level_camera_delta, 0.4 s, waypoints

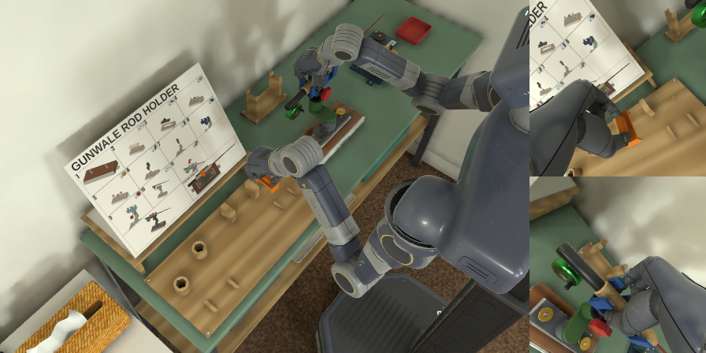R 129 1038 993, 20 97 13, -84 10 54, 15, tips 15 26 124, 15 67 125, 7 45 62, -10 43 56, -22 41 51. L 5 1059 696, 2 100 0, 74 -2 -68, 11, tips 15 -29 124, 15 -65 125, 6 -45 63, -10 -43 56, -22 -42 51. Base. Camera 1252, 0 83 55, 100 0 0

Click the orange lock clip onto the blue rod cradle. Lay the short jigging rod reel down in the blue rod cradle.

R500500500500500500514t500491500i500510500m499499510r500498507l500498505 L500501500500500500489t503471489i505528488m500500500r500500500l501501502 B500500500
